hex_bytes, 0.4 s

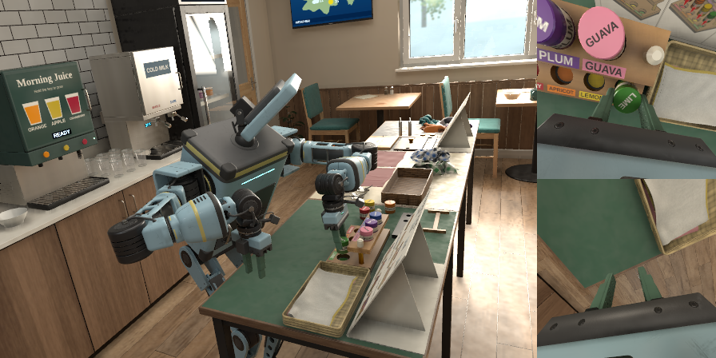R -113 636 1047, -1 100 0, 75 1 -66, 41. L 163 688 1255, 12 99 -6, -46 0 -89, 41. Base. Camera 769, -4 33 94, 99 12 0

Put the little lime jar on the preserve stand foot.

800800800800800800A1B7EE7F8871800800800AE3800800800
